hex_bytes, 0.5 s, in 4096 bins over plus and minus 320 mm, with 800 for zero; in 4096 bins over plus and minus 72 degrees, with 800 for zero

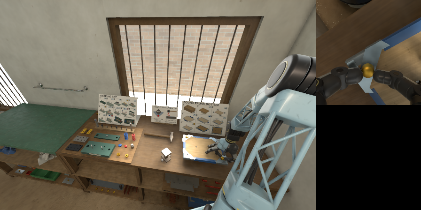R 460 787 511, 1 100 -2, -73 2 69, 16, tips 0 -21 159, 30 102 173, 0 18 160, -30 110 169. Base. Head -12 33. Camera 871, 0 55 83, 100 0 0

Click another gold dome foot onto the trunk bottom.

7FD80382F8037FD7FFFE18008008008007EB8088007F87F88007F9802800800800800800
